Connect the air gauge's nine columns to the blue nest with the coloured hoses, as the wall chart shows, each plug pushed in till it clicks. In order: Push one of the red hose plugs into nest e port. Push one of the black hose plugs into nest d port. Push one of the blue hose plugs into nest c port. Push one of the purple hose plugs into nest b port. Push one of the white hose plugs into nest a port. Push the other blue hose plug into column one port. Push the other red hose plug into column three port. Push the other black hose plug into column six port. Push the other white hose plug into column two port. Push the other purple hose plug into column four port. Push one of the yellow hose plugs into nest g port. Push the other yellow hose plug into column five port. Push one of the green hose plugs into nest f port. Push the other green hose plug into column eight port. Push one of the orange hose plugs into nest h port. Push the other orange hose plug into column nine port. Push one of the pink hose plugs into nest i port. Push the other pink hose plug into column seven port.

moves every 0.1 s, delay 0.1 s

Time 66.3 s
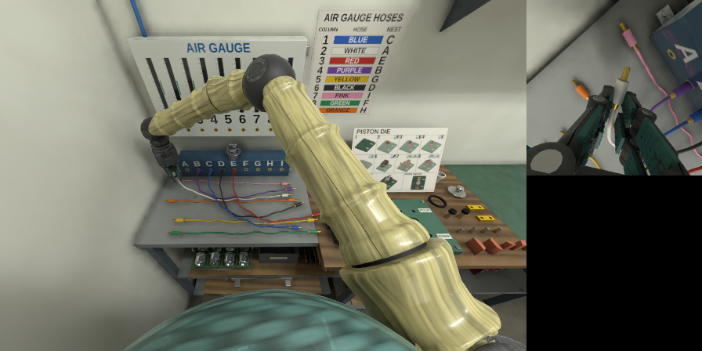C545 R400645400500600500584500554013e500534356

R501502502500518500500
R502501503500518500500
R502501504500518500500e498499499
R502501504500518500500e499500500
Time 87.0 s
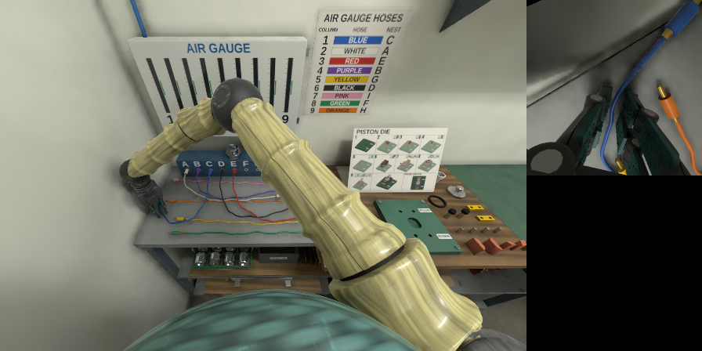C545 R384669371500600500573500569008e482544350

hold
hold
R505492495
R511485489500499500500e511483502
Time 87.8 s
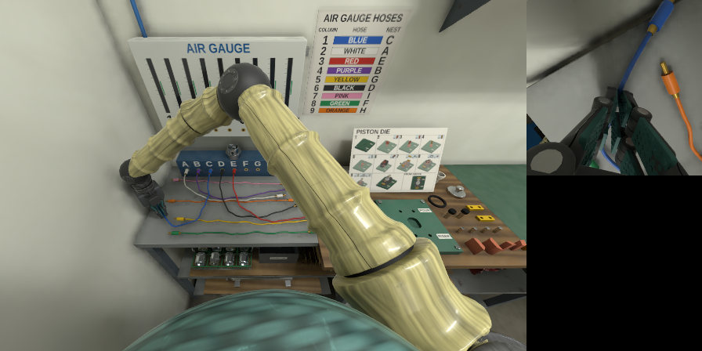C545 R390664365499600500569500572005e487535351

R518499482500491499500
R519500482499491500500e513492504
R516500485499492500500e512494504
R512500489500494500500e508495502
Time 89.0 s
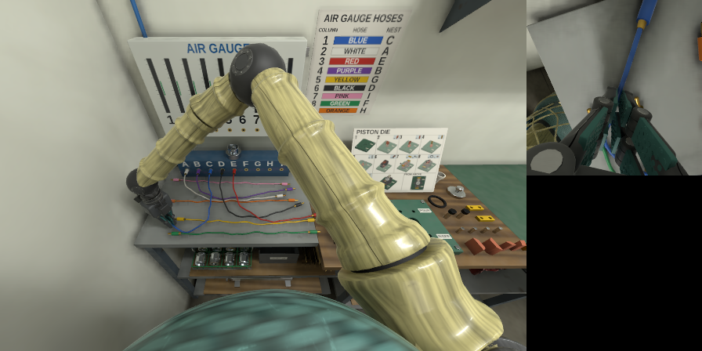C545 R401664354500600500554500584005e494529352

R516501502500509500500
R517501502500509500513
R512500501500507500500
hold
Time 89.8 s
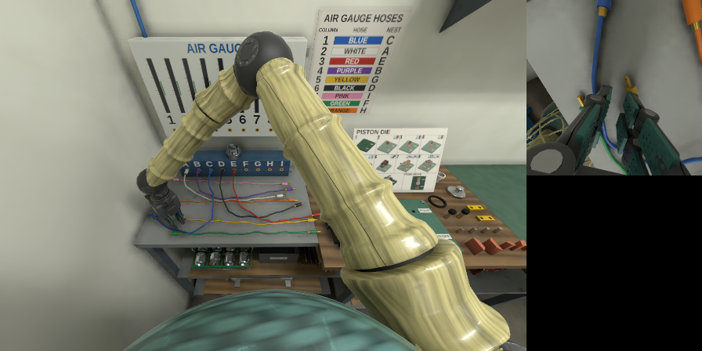C545 R409664354500600500565500576018e497524351

hold
hold
hold
R497482502500500500513e507493500
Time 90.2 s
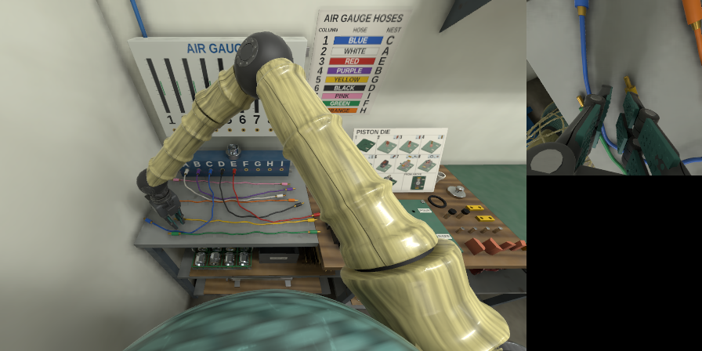C545 R409664354500600500565500576018e497524351

R492466506500500500525e510488499
R480471517
R468486526500501500512
R461497531
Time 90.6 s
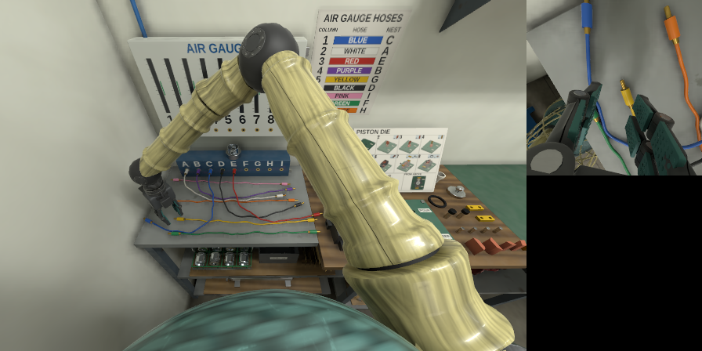C545 R404654358500600500565500576043e498522351

R461499530e480527501
R476499517
hold
R500500500
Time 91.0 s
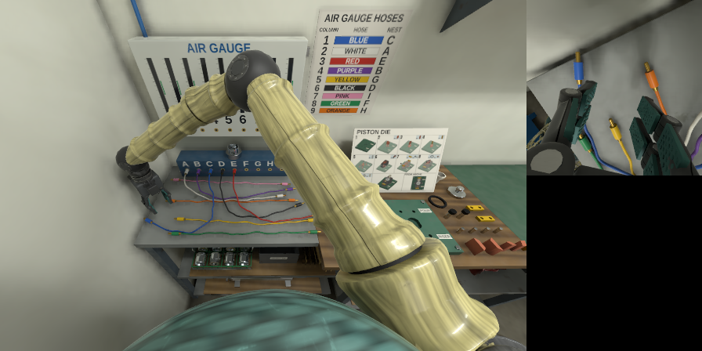C545 R391654369501600499566500575055e491532351

hold
hold
hold
R496500486501493501500
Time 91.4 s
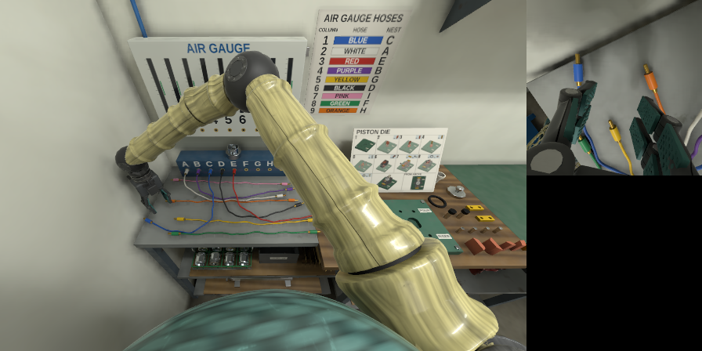C545 R390654369500600500566500575055e491532351

R491500472502485502500
R488500465502482503500
R488499468501483503500e496497496
R493499480501489502500e498500499
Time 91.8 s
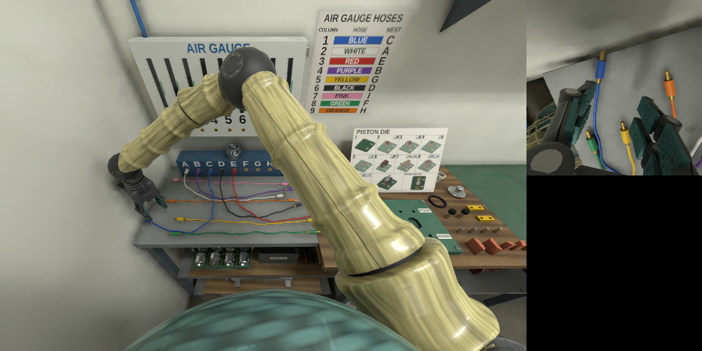C545 R387654360497600502552500585055e488529349

R498500494e499501500
hold
hold
R498511501499500500482
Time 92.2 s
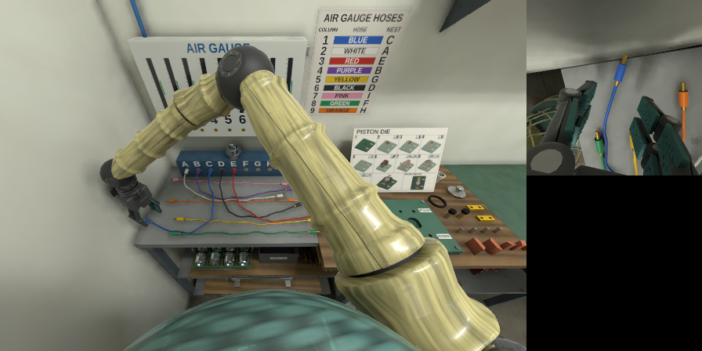C545 R385654355495600503543500590055e488529349

R495523502499500499470
R494528503
R495525503500500500485
R497520501e494516502
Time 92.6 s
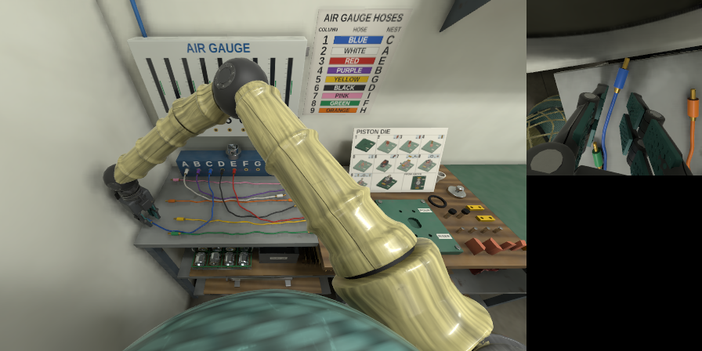C545 R383661355497600501543500590025e484535349

R499517500e496514502
R500510501
hold
hold
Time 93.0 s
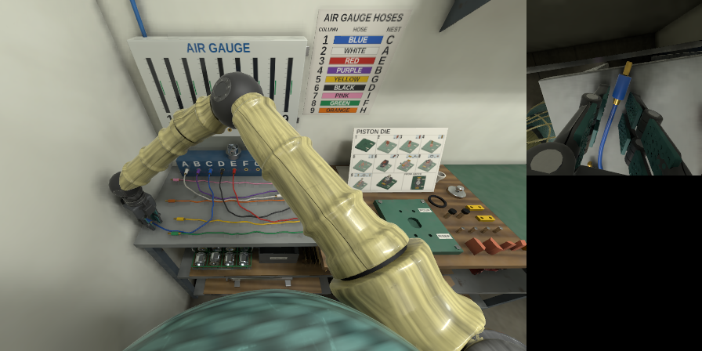C545 R383669356496600501543500590024e482540350

R500499499500500500476
R500500500
hold
hold
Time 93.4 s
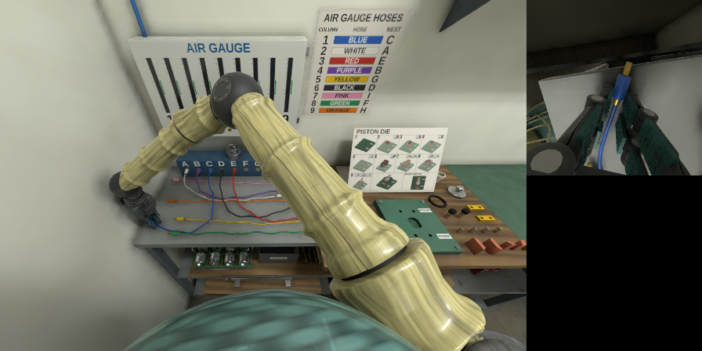C545 R382668356496600501543500590014e482540350

hold
hold
R504486498
R508470498500501500500
R510458503500505500500e516470499
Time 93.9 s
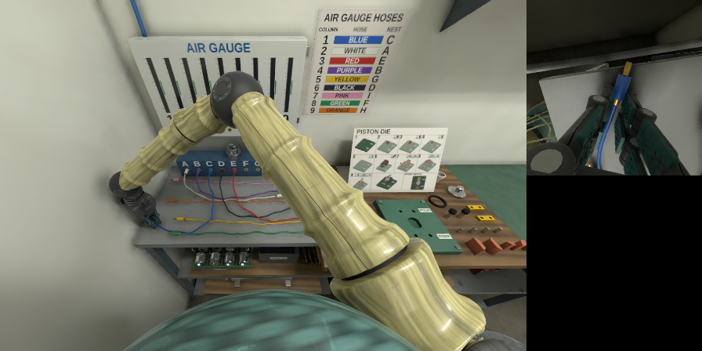C545 R383667356496600501543500590013e483539349

R510455509500509499500e518472500
R509452517500512499500e519471499
R509451521499514500500e519472498
R509450521499515500500e519472496
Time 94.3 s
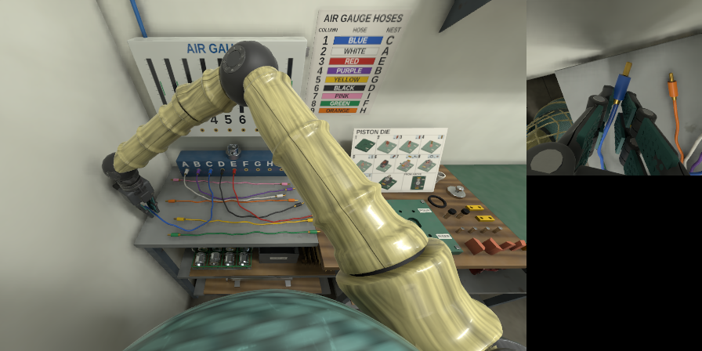C545 R387648359497600503553500585013e490526349

R509451521500515500500e517474495
R509452523500516499500e515475494
R509454524500517499500e514477494
R509458525500517500500e513480494
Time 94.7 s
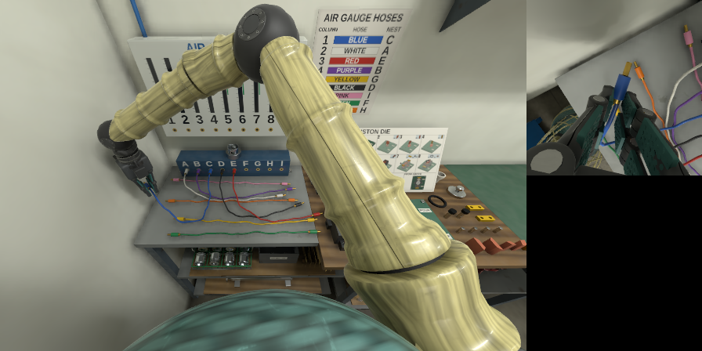C545 R391627369497600503571500570013e498514347

R509462525500517500500e511483494
R509466526501518500500e508485494
R508472527501519500500
R508478526501518500500
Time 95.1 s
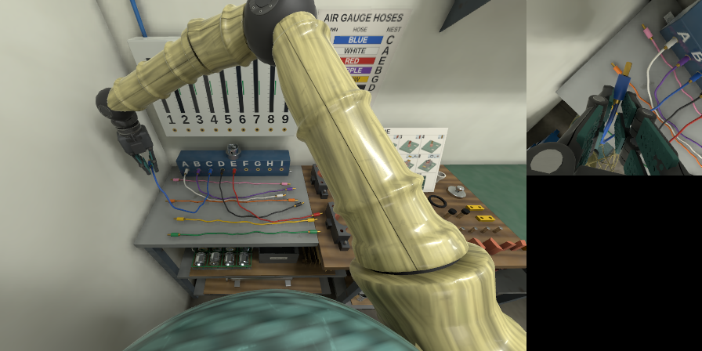C545 R395610380497600504587500549013e503506344

R507481526501518500500
R507484526501518500500
R507486528502518500500e499499499
R507491532502517500500
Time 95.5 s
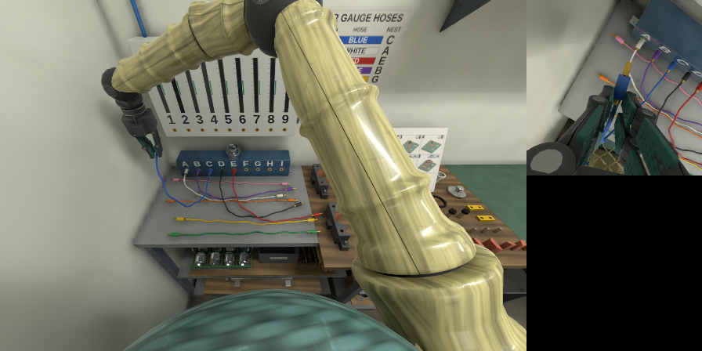C545 R399602391499600505597500524013e503503343

R507498537502516500500
R503507536501511500500
R501513532501505500500
R500514524
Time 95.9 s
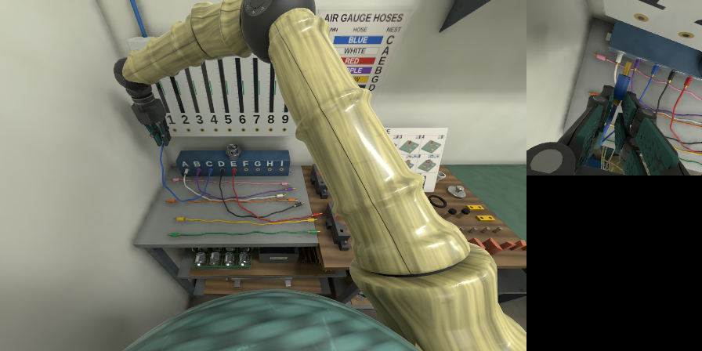C545 R402600406500600507600500501013e501507344

R500510516
R500505507
hold
R500500499500500500500
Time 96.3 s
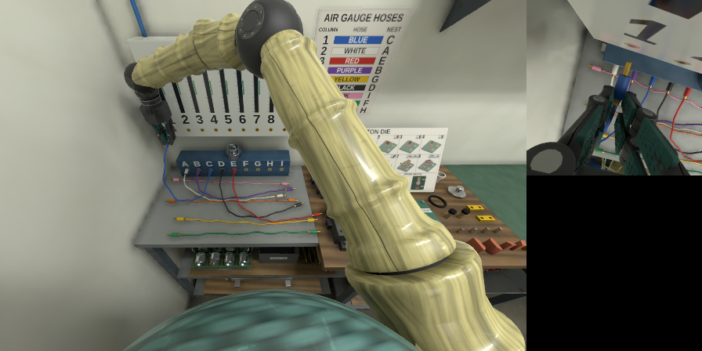C545 R402605414500600508600500500013e499513346

Re502503503
hold
hold
R498498504499500500500
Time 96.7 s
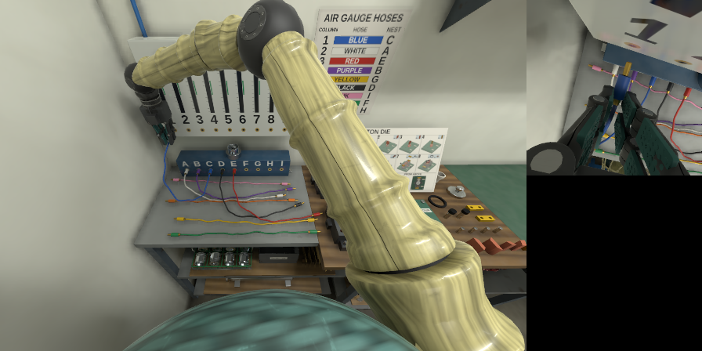C545 R402605414500600508600500500013e499513347

R497498508
R498499509
R499500508
R500501506
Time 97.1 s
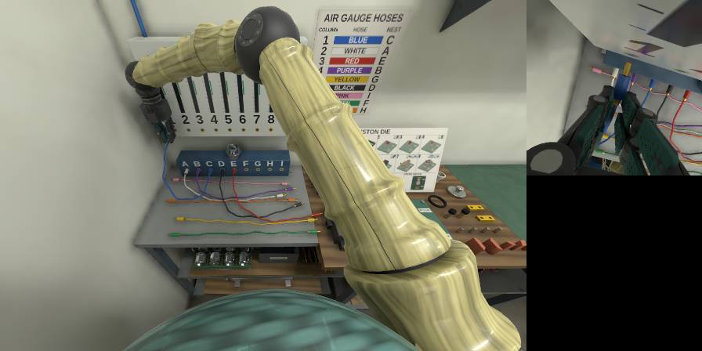C545 R401605416500600507600500500013e498516348

R500502505
R500502505
R499500506
hold
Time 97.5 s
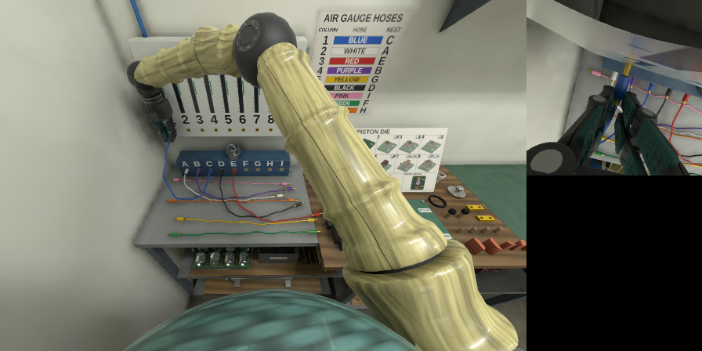C545 R401605419500600507600500500014e497518349

hold
R500500502
hold
R500500503
R500499507502500500500
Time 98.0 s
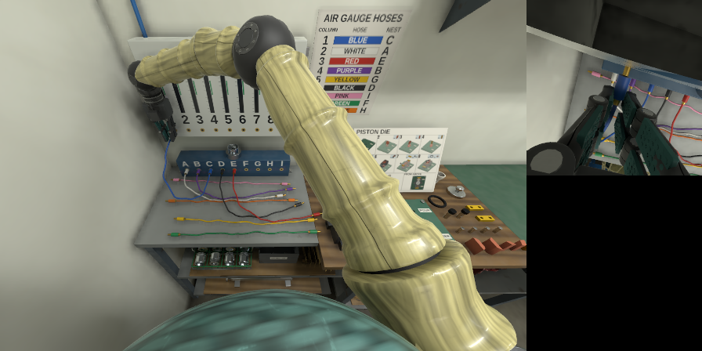C545 R401605420500600507600500500013e497519349

R500498511503500500500
R500498513503500500500
R500499514
R500499514
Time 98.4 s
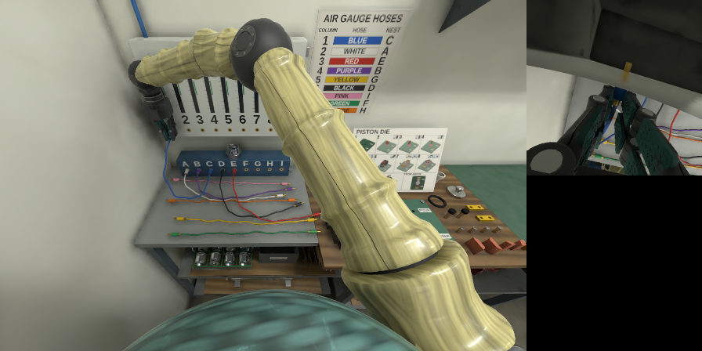C545 R401605422501600507600499500014e495520349

R500500510
R500500505
R500500503
R500500502502500501500
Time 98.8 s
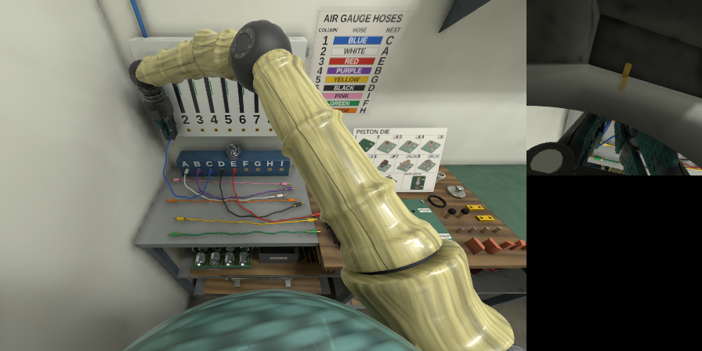C545 R401605423501600508600499500013e495520349

hold
R500499503
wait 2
R500499501
R500499499501500500514
